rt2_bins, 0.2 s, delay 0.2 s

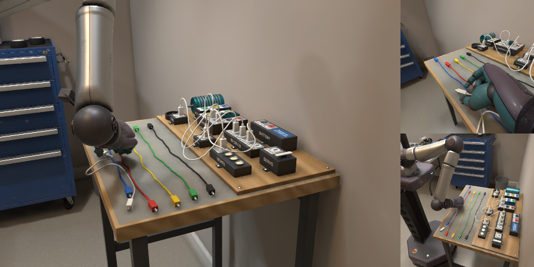R 379 36 843, -23 62 -76, 84 52 17, 9, tips 15 30 124, 15 64 125, 6 44 74, -10 40 66, -22 39 59. Base. Camera 265 -842 1190, 36 87 -34, 92 -39 -2

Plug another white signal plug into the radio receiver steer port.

0 128 128 128 128 128 128 232 128 128 128 128 128 128 128 128 128 128 128 128 128 128 128 128 128 128
